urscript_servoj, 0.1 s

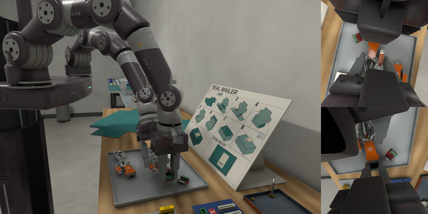R joints 17 54 19 76 -3 29 -124, 502 -327 47, 1 -2 -100, 94 33 0, 25. L joints -43 60 30 49 49 17 -71, 467 -258 47, 19 -48 -86, -94 -35 -1, 55. Torso joints 780. Base. Camera 464 -812 355, 2 97 -22, 100 -2 3
servoj([0.2908, 0.9441, 0.3358, 1.3342, -0.0456, 0.5113, -2.1624]) # right
rq_move(188) # right
servoj([-0.7511, 1.0522, 0.5297, 0.8619, 0.8473, 0.2989, -1.2384]) # left
rq_move(107) # left
set_torso([0.780])
set_base([0.000, 0.000, 0.0000])

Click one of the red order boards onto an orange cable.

servoj([0.2918, 0.9456, 0.3333, 1.3347, -0.0141, 0.5293, -2.1872]) # right
rq_move(215) # right
servoj([-0.7555, 1.0698, 0.5180, 0.8409, 0.8514, 0.3030, -1.2406]) # left
rq_move(133) # left
set_base([0.000, 0.000, -0.0001])
